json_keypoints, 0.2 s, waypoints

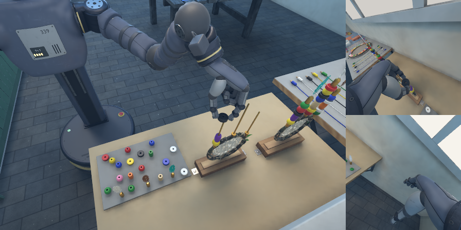R 540 -220 1035, 0 0 -100, 100 0 0, 96, tips 15 -12 123, 21 106 124, 4 106 125, -13 107 122, -28 104 102. L 705 415 1022, 29 -19 -94, -54 -84 0, 12, tips 16 -27 124, 15 -65 126, 7 -43 67, -10 -42 60, -22 -40 55. Base. Camera 907 179 1362, -57 27 -77, 41 91 2
{"right": {"points": [540.1, -219.8, 1154.6, 482.0, -219.9, 1034.7, 598.0, -219.9, 1034.6], "thumb": [14.9, -12.1, 123.1], "index": [21.1, 105.7, 124.2], "middle": [4.0, 106.3, 125.3], "ring": [-12.5, 106.7, 121.6], "little": [-28.2, 104.4, 102.2]}, "left": {"points": [670.3, 438.0, 1135.0, 695.9, 402.1, 1022.3, 713.2, 428.7, 1022.2], "thumb": [15.8, -27.4, 124.2], "index": [15.3, -64.7, 125.8], "middle": [6.6, -43.5, 67.3], "ring": [-9.6, -41.8, 60.0], "little": [-21.8, -40.1, 54.5]}, "base": [0.0, 0.0, 0.000]}

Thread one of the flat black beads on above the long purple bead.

{"right": {"points": [539.9, -219.9, 1154.7, 481.9, -219.9, 1034.7, 597.9, -219.9, 1034.7], "thumb": [14.9, -12.0, 123.1]}, "left": {"points": [675.2, 437.3, 1130.4, 704.6, 407.4, 1017.5, 715.5, 424.2, 1017.7], "thumb": [15.9, -31.8, 123.2], "index": [15.9, -59.6, 124.7], "middle": [6.5, -44.1, 66.6], "ring": [-9.7, -41.1, 59.7], "little": [-21.6, -40.0, 54.6]}, "base": [-0.1, 0.0, 0.000]}
